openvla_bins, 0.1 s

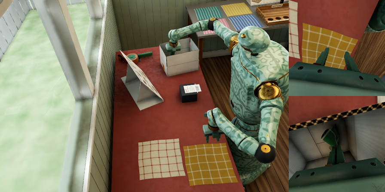R 222 -314 2055, -2 69 73, -98 15 -16, 3. L 392 252 1467, 12 70 70, 99 -15 -2, 50. Base. Camera 1353, -11 -71 -70

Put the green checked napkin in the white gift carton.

131 129 131 126 127 130 9 128 128 128 128 128 128 116 128 128 128
